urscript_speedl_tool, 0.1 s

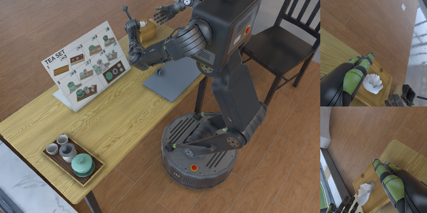R -17 1009 1507, -86 21 -46, -21 67 71, 29, tips 56 104 74, 27 143 97, 5 153 102, -18 145 97, -39 121 88. L -94 1005 1456, 60 20 77, 66 -68 -33, 29, tips 56 -104 75, 27 -143 97, 4 -153 102, -18 -145 97, -39 -120 88. Base. Camera 1158, 1 78 62, 100 -1 0

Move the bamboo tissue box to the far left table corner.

speedl(in_tool([-0.033, 0.015, 0.056, 0.00, 0.00, 0.00]), a=5) # right
rq_move(177) # right
set_thumb([0.000, 0.000, 0.000]) # right
set_index([0.000, 0.000, 0.000]) # right
set_middle([0.000, 0.000, 0.000]) # right
set_ring([0.000, 0.000, 0.000]) # right
set_little([0.000, 0.000, 0.000]) # right
speedl(in_tool([-0.059, -0.027, 0.020, 0.00, 0.00, 0.00]), a=5) # left
rq_move(175) # left
set_thumb([0.000, 0.000, 0.000]) # left
set_index([0.000, 0.000, 0.000]) # left
set_middle([0.000, 0.000, 0.000]) # left
set_ring([0.000, 0.000, 0.000]) # left
set_little([0.000, 0.000, 0.000]) # left
set_base([0.000, 0.000, 0.00])
